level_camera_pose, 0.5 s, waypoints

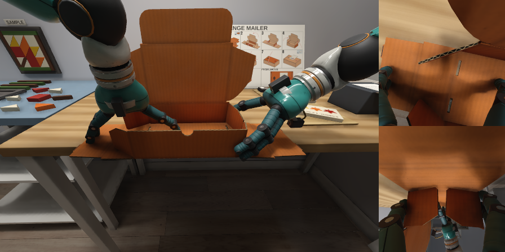R 101 171 267, -79 62 3, 0 5 -100, 126, tips 0 -72 146, 12 75 146, -12 76 144. L -130 197 274, -7 96 27, 98 2 17, 126, tips 0 99 129, 12 -92 135, -12 -96 132. Base. Head 0 32. Camera 1000, 0 53 85, 100 0 0
R525543317421562503500505400126t500500500i500500500m500500500 L467549319493596527598502517126t500500500i500500500m500500500 B500500500 E500500

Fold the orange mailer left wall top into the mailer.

R524542317421561503499504400120t500499500i500494503m500501500 L467553319492596526598504519126t500490507i500503502m500506504
